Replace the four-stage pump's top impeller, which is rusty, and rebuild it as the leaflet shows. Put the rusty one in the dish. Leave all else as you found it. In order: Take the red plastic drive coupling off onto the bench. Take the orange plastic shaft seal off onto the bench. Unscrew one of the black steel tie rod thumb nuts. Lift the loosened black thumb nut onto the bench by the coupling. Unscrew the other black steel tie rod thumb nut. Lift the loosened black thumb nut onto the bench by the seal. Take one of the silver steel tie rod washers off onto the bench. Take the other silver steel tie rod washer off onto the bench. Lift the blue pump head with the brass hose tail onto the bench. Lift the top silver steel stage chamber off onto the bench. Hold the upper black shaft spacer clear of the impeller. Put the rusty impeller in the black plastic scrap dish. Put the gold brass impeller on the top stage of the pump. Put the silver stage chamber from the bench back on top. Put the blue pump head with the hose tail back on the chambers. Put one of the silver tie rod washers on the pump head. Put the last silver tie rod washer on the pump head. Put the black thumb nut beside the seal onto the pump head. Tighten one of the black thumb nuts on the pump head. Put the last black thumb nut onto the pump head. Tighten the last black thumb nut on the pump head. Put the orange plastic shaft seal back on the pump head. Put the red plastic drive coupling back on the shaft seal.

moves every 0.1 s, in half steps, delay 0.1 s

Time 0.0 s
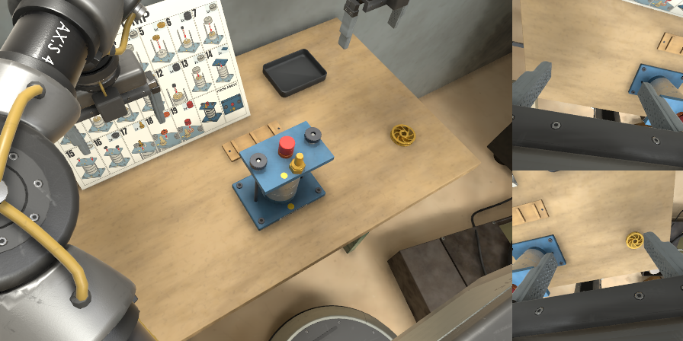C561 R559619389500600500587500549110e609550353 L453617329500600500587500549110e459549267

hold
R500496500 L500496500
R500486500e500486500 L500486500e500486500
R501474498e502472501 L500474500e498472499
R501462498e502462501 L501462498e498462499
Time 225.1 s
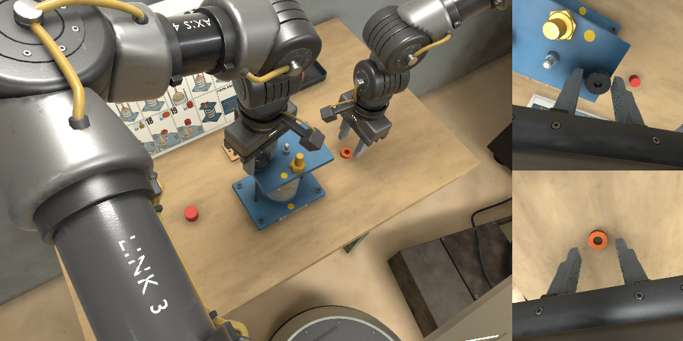C561 R559672361500600500451500587044e607566372 L506639329500600500434500425037e463546293

L500498500500388500500e496506499
L500500500500388500500e504492501
L500500500500388500500
L501500498500388500500e497506501
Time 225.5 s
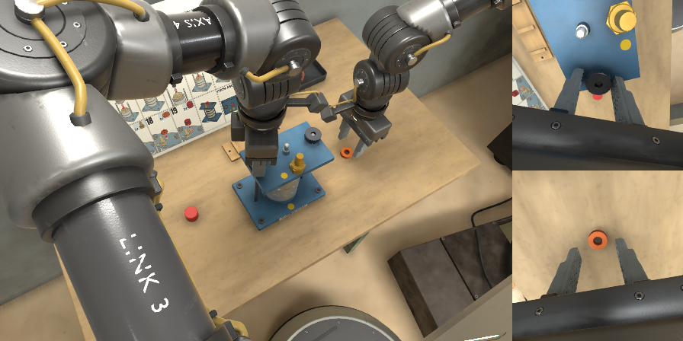C561 R559672361500600500451500587044e607566372 L506639329500600500511500401037e463545293

L500500500500388500500e500498500
L498500499500388500500
L500500500500388500500e500504500
L501500498500388500500e503494499
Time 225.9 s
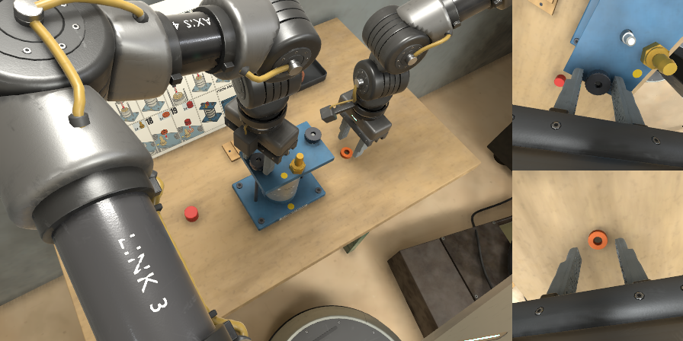C561 R559672361500600500451500587044e607566372 L506639329500600500587500450037e463546293

L500498500500414500500
L500498500500456500500
hold
hold
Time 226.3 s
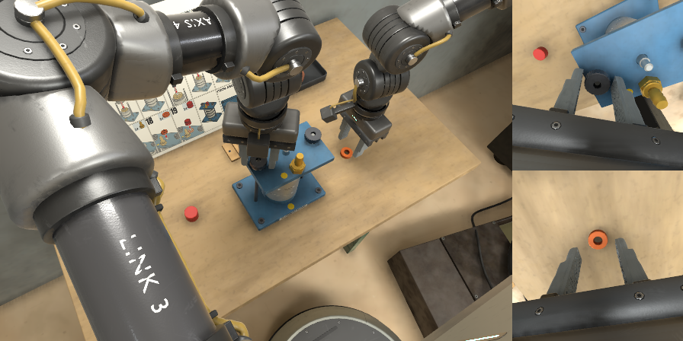C561 R559672361500600500451500587044e607566372 L506639329500600500599500487037e463546293

R500500500500500500497 L501500498500502500481
L501500498
hold
L500500500
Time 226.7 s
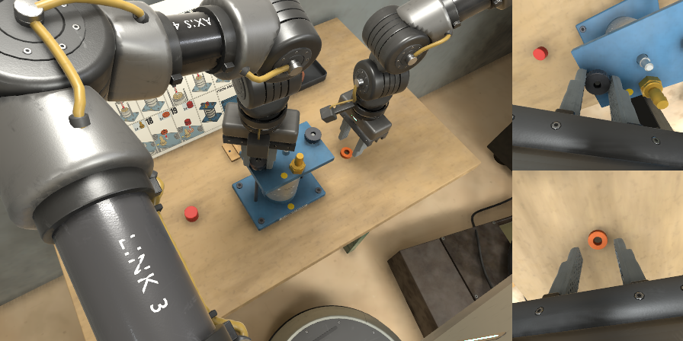C561 R559672361500600500451500587041e607566372 L506639329500600500599500487029e463546293

L500500500500506500500
R500508500 L500500500500542500500e506486499
R500520500 L500500500500582500500
R500530500 L500500500500602500500
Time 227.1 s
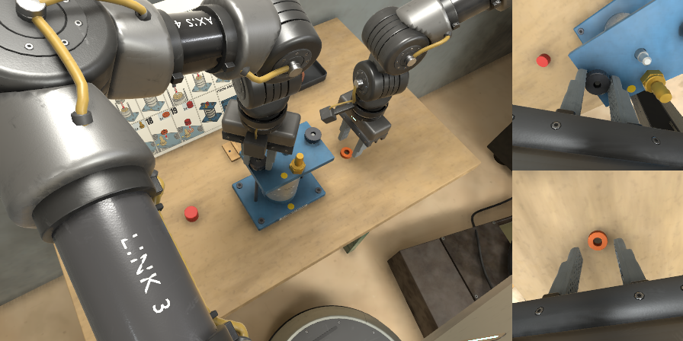C561 R559674361500600500451500587041e607567372 L506639329500600500594500466028e464545293

R500532500 L500500500500604500500e510480500
R500528500 L500500500500604500500
R500522500 L500500500500606500500
R500512500 L500500500500604500500e512480501
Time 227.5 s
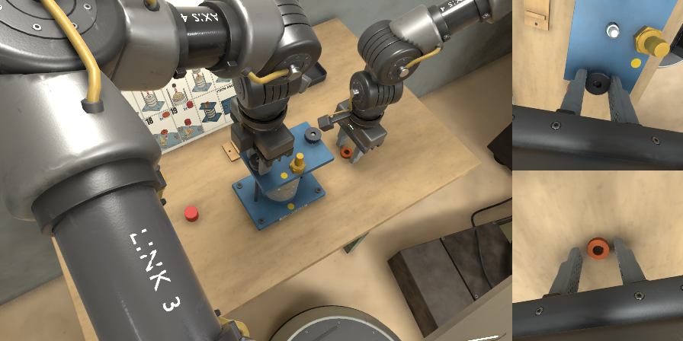C561 R560680361500600500451500587041e606572372 L506639329500600500544500410028e465541293

L500500500500606500500
L500500500500606500500
L499500502499606502500e517478500
L499500502499606502500
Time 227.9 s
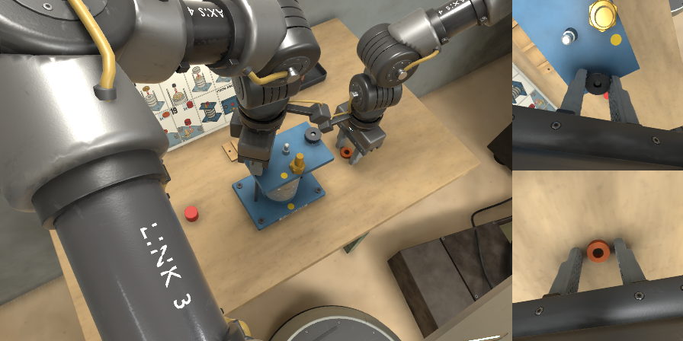C561 R560681360500600500451500587041e606573372 L506639329500600500467500405028e467537293

L499500502500604500500
L499500502500604500500e517476500
R499500502 L499500502500604500500
L499500502502604501500
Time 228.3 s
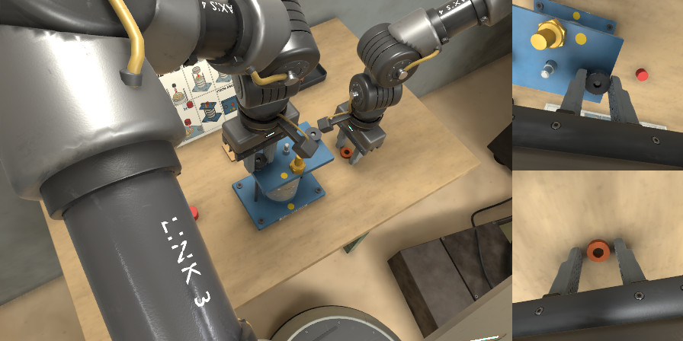C561 R560681360500600500451500587041e606573372 L506639329500600500411500455028e471532292

L499500502502606501500e504496501
L499500502500604500500
L501500503500606500500e499504502
L501500503500604500500
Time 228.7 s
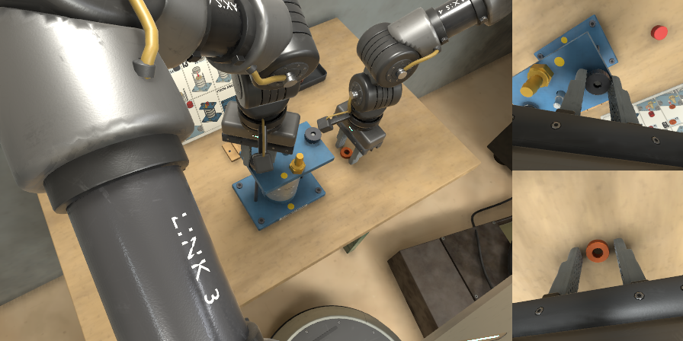C561 R559681361500600500451500587041e606573372 L506639329500600500408500540028e473531293

L501500503500606500500e504496501
R500500500 L502500501500606500500e497504501
L502500501500600500500
L502500501500576500500
